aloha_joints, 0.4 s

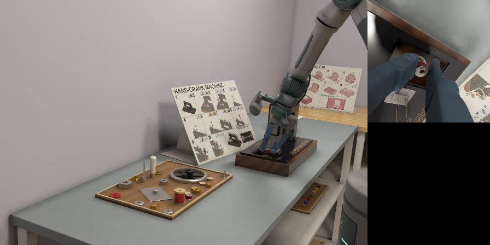R joints 57 31 118 36 20 7, 361 -414 78, 30 -8 -95, 94 -12 31, 17. Torso joints 167. Base. Camera 498 1157 521, 10 -97 -23, -99 -11 5
[0.994, 0.547, 2.065, 0.636, 0.356, 0.131, 0.19, 0.167, 0.000, 0.000, 0.000]

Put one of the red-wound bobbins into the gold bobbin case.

[1.004, 0.566, 2.048, 0.641, 0.356, 0.115, 0.18, 0.167, 0.000, 0.000, 0.000]
